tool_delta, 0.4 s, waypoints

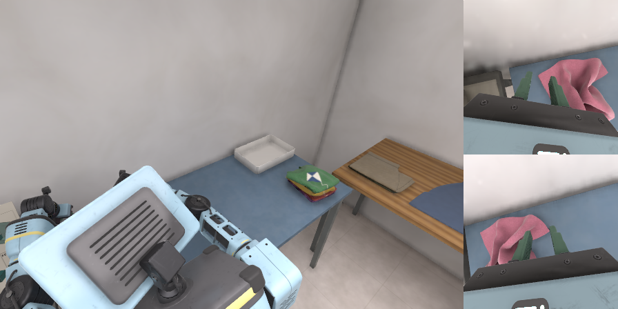R -489 830 787, -38 85 37, 79 9 60, 36. L -687 818 681, -13 85 50, 97 1 22, 34. Base. Camera 911, 1 57 82, 100 -2 0

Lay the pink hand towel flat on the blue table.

R487507552488506516500 L478507561495510497503 B500500500
